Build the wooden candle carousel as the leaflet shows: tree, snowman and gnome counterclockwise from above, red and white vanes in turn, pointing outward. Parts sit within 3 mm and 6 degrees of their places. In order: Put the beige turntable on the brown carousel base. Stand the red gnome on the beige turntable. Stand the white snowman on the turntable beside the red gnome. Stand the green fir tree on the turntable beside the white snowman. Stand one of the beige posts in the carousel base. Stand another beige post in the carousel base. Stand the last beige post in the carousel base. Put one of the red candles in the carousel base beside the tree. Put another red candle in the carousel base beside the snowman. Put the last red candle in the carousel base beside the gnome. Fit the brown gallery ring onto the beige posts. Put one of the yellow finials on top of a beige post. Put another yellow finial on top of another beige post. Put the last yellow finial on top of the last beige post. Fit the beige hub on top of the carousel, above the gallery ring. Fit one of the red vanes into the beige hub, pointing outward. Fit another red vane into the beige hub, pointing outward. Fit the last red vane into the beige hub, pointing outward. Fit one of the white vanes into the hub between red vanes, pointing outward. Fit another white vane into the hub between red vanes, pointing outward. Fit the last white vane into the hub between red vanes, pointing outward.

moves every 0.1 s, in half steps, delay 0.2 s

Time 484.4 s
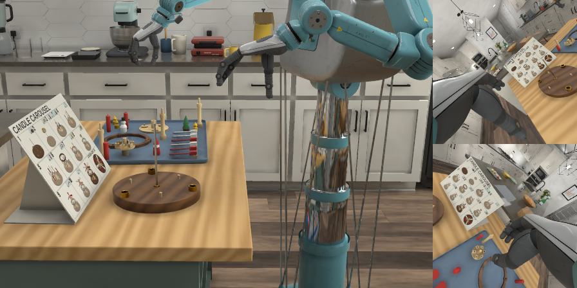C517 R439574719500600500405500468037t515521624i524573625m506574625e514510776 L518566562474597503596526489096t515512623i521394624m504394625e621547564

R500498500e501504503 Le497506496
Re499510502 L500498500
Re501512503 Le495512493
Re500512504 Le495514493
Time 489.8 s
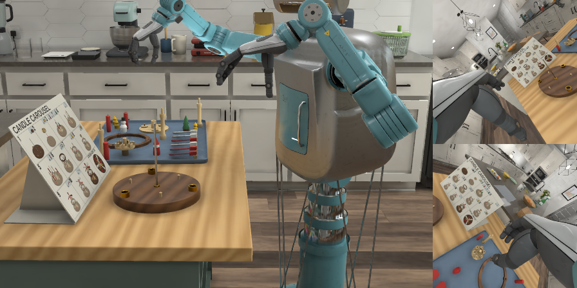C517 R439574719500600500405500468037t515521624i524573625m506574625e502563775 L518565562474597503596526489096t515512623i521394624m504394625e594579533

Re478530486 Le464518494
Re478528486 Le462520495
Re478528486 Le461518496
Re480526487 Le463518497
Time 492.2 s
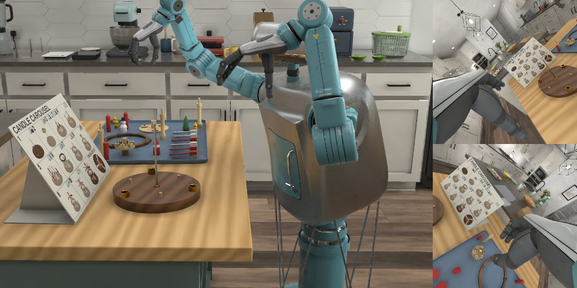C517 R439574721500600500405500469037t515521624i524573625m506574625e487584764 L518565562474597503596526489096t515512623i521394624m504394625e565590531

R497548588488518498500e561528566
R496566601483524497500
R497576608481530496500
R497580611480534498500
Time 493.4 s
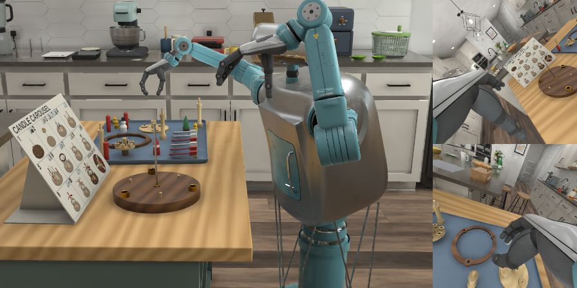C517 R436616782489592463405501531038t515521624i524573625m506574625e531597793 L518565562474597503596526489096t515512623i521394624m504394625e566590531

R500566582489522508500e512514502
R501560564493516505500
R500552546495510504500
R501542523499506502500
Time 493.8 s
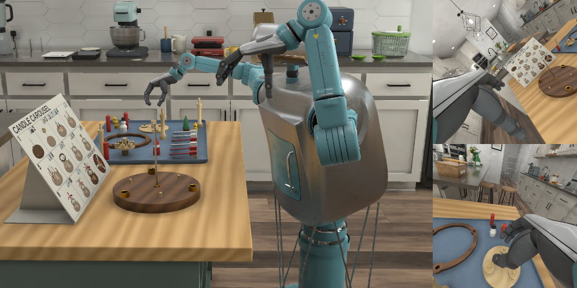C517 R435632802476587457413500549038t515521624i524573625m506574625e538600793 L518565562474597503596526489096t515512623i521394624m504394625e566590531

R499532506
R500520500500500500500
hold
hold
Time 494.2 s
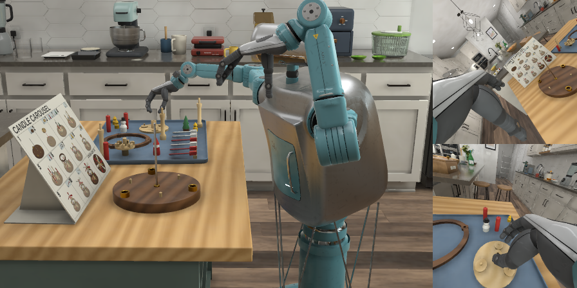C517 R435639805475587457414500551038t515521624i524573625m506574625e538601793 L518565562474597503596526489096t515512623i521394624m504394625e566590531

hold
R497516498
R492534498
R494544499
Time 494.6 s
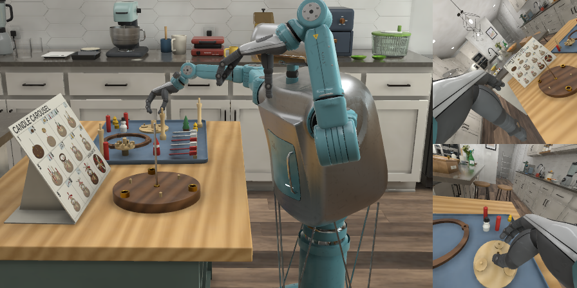C517 R435640805474587457414500551038t515521624i524573625m506574625e538601793 L518565562474597503596526489096t515512623i521394624m504394625e566590531

R498544499
R500536500
R500524500
R500512500
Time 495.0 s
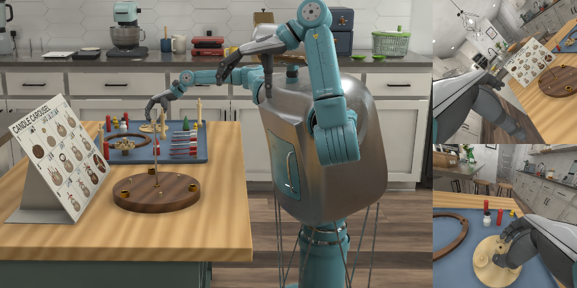C517 R434649804475587457414500551038t515521624i524573625m506574625e537601793 L518565562474597503596526489096t515512623i521394624m504394625e566590531

hold
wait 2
Rt500504500i500496500m500496500
hold
Rt500504500i500496500m500496500
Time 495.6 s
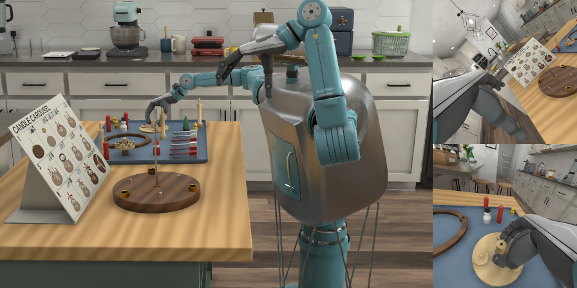C517 R434651804474587457414500551036t515521624i524572625m506573625e537602793 L518565562474597503596526489096t515512623i521394624m504394625e566590531

Rt500503500i500496500m500496500
Rt500503500i500496500m500496500
Rt500503500i500496500m500496500
Rt500503500i500496500m500496500
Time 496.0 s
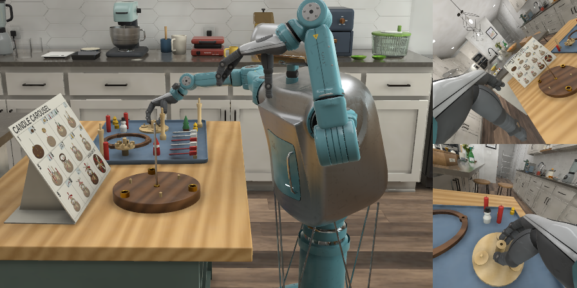C517 R434651804474587457414500551027t515526624i524567625m506568625e537602793 L518565562474597503596526489096t515512623i521394624m504394625e566590531

Rt500503500i500496500m500496500
Rt500504500i500496500m500496500
Ri500495500m500496500
Rt499499500i500501500m500496500
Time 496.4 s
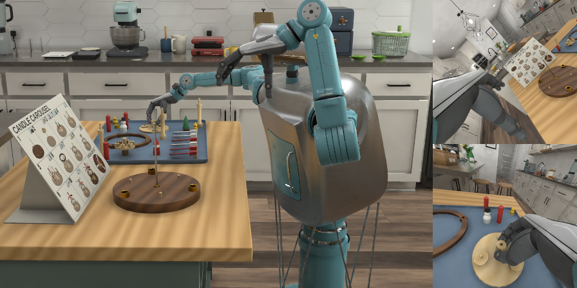C517 R434651804474587457414500551018t516529624i524562625m506562625e537602793 L518565562474597503596526489096t515512623i521394624m504394625e566590531

Rt500503499i500498499m500499499
Rt501512497i499495498m500497498
Rt501516496i499492498m500495498
R500488500m500495498
R500464500m500494498
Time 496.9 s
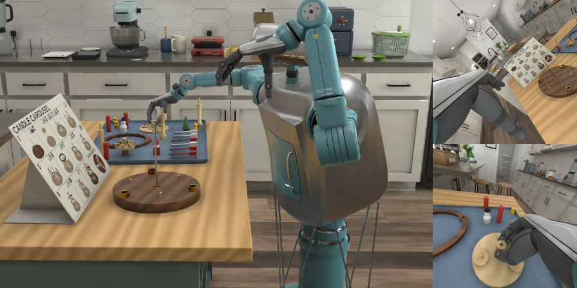C517 R434651804475587457414500551015t516531624i524561625m506561625e537602793 L518565562474597503596526489096t515512623i521394624m504394625e566590531

R500436500
R500412500i498492497m500493497
R499394493t502514495e496494500
R498382483500498500500t502517495i498491497m499492497
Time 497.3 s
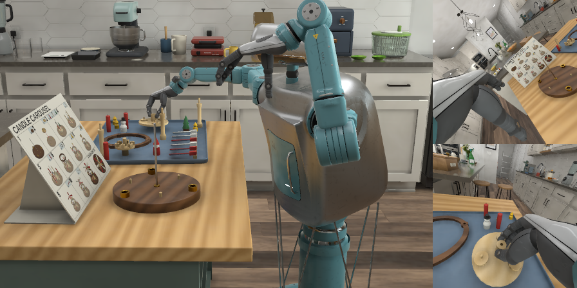C517 R434641804475587457414500551014t515532624i524561625m506561625e537601793 L518565562474597503596526489096t515512623i521394624m504394625e566590531

R497386457500492500500t502519494i498490497
R495404426500488500500t502519493m499491496
R495426399500484500500i498489496m500491496 L500500500500502500500
R492448383500482500500
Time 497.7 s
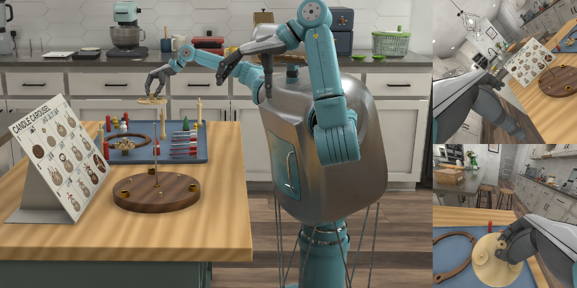C517 R434615795476587456412500547014t515532624i524561626m506561625e534598793 L518565562474597503596526489096t515512623i521394624m504394625e566590531

R491464376500480500500
R492474374498480499500
R492480372498478499500
R493482370498476499500
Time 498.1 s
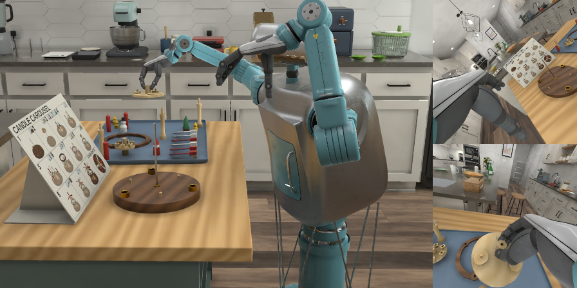C517 R433606769483587454406500535014t515532624i523561625m506561625e529597792 L518565562474597503596526488096t515512623i521394624m504394625e566590531

R493482370500476500500
R492484372500476500500
R493484373498476499500
R496482372498476499500
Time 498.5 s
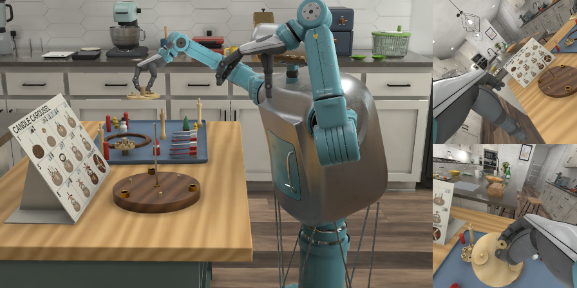C517 R432603745490587452402500520014t515532624i523561625m506561625e521597790 L518565562474597503596526488096t515512623i521394624m504394625e566590531

R499482371499476502500e430492465
R504482369499476502500e432486462
R511482371498476499500
R512484372498476499500
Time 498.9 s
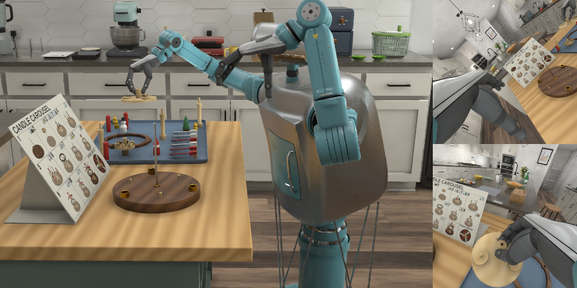C517 R433599714500587450400500500014t515532624i523561625m506561625e503595781 L518565562474597503596526488096t515512623i521394624m504394625e567590531

R517482372500476500500
R525480374499476502500
R526482375499476502500e443480434
R531484375498476499500e448476430
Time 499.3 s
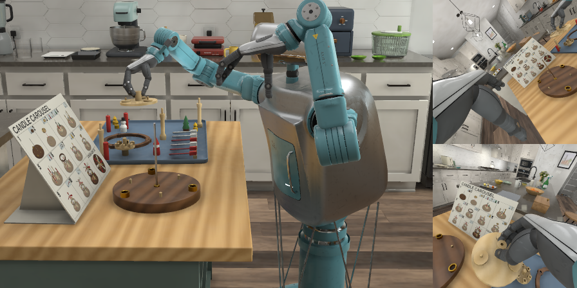C517 R436596690508587451401500484014t515532624i523561625m506561625e491594772 L518565562474597503596526488096t515512623i521394624m504394625e566590531

R535482375498478499500
R537482376500480500500
R536484378500482500500
R536486378497482501500
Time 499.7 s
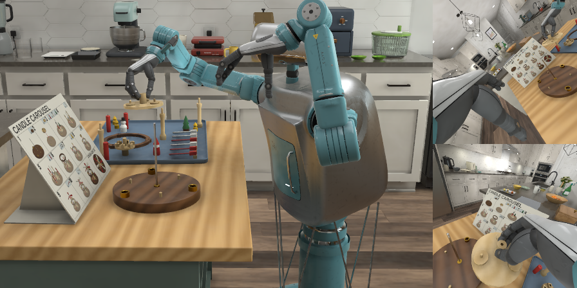C517 R444592663516587453405501468014t515532624i523561625m506561625e479589756 L518565562474597503596526488096t515512623i521394624m504394625e566590531

R534488386497484501500e475478413
R532488399500486500500e485474420
R526494416500490500500
R521504434497494501500
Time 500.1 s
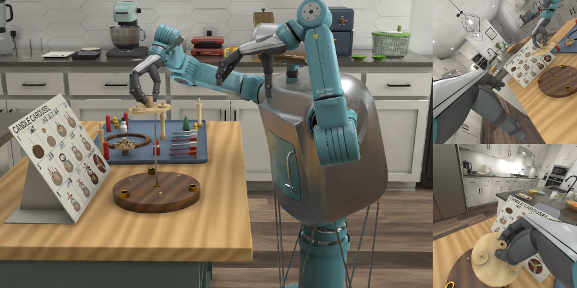C517 R452589638522587456410501456014t515532624i523561625m506561625e472585736 L518566562474597503596526488096t515512623i521394624m504394625e566590531

R513516457497496501500
R505526482
R499524497
hold
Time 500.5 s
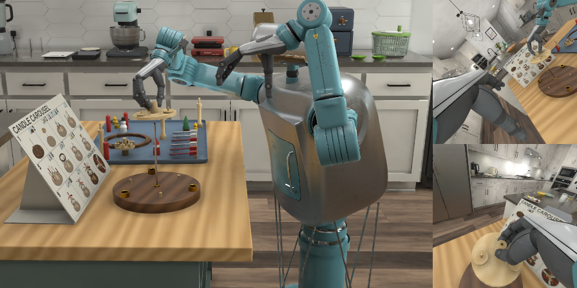C517 R456592626524587456412500452014t515532624i523561625m506561625e470584724 L518565562474597503596526488096t515512623i521394624m504394625e566590531

hold
hold
R502500501502500501500
R501500503506502506500
R503502504507502508500
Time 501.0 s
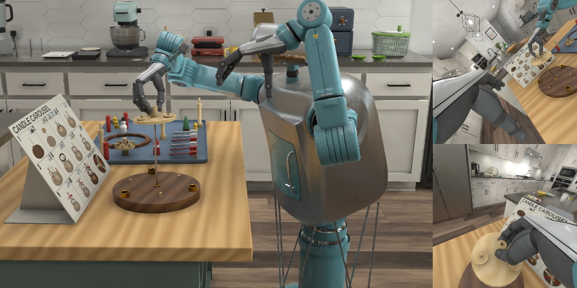C517 R456593626524586456412500452014t515532624i523561625m506561625e470585725 L518565562474597503596526488096t515512623i521394624m504394625e566590531

R503502504506502510500
R501504503505502507500
R502506501
R502510501t503518494m500490495
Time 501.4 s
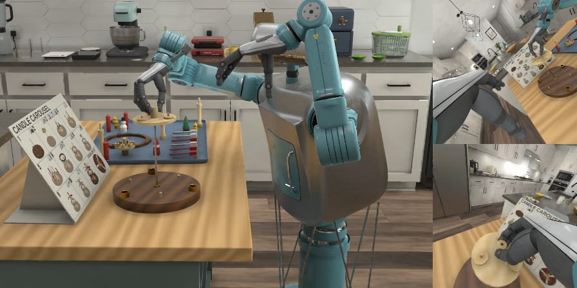C517 R456594627518590459412497453014t515532624i523561625m506561625e471583724 L518565562474597503596526488096t515512623i521394624m504394625e566590531

R500512500
R500512500
R500510500
R500510500
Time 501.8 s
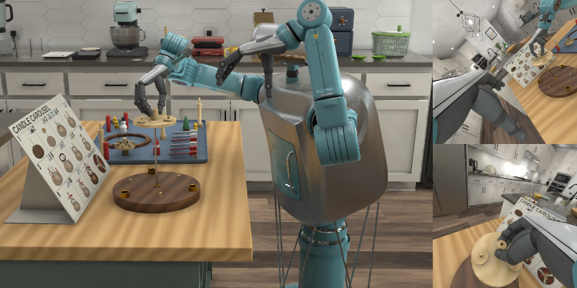C517 R456596627518590460412497454014t516532624i523561625m507560625e470584725 L518565562474597503596526488096t515512623i521394624m504394625e566590531

R500510500
R500510500
R500510500
R500508500
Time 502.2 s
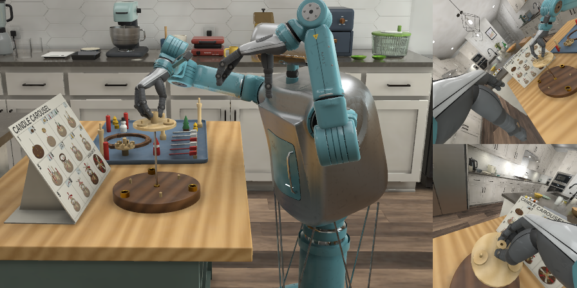C517 R456598627518590460411497454014t516532624i523561625m507560625e470585725 L518565562474597503596526488096t515512623i521394624m504394625e566590531

hold
hold
R500500500
hold
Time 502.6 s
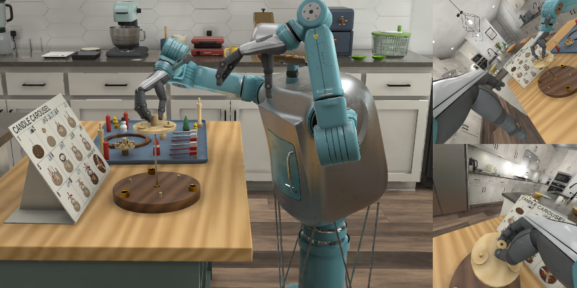C517 R456600627518590460412497454014t516532624i523561625m507560625e470586725 L518565562474597503596526488096t515512623i521394624m504394625e566590531

R502510501
R502526501
R500544500
R500562500e498526512
R500572500
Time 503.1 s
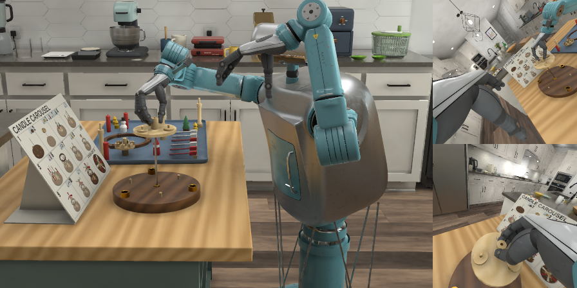C517 R456605627518590460412497454014t516532624i523561625m507560625e470589726 L518565562474597503596526488096t515512623i521394624m504394625e566590531

R500574500
R500574500
R500576500
R500574500
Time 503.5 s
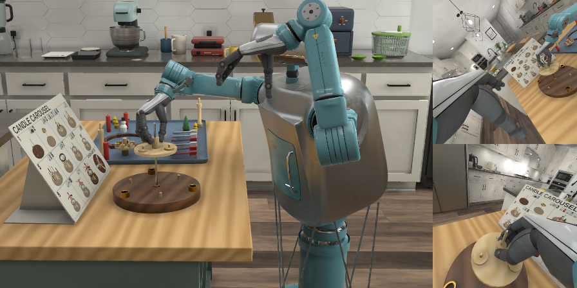C517 R456621627518590460412497454014t516532624i523561625m507560625e469597729 L518565562474597503596526488096t515512623i521394624m504394625e566590531

R500574500e502534508
R500568500
R501558503
R501546503t501518494
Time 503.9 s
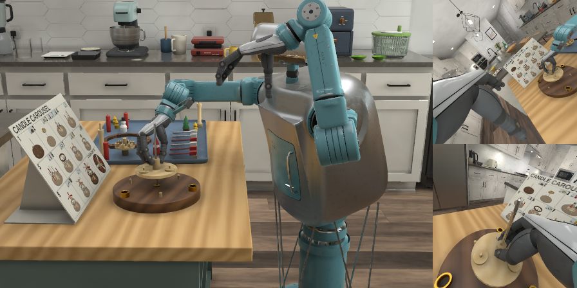C517 R456636627518590460412497453014t516532624i523561625m507560625e469605730 L518565562474597503596526488096t515512623i521394624m504394625e566590531

R500532500
R500518500
hold
hold
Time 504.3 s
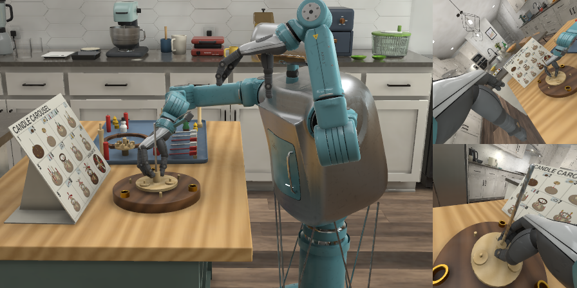C517 R456643627518590460412497453014t516532624i523561625m507560625e470609731 L518565562474597503596526488096t515512623i521394624m504394625e566590531

R500502500t500509498i500495499m499495498
Rt500499500i500499500m500499500
Ri500501500m500501500
Rt500499500i499502500m500502500
Rt500499500i499502500m500503500
Rt500498500i500503500m500503500
R500500500t500491500i500509500m500509500
Rt500491500i500510500m500510500
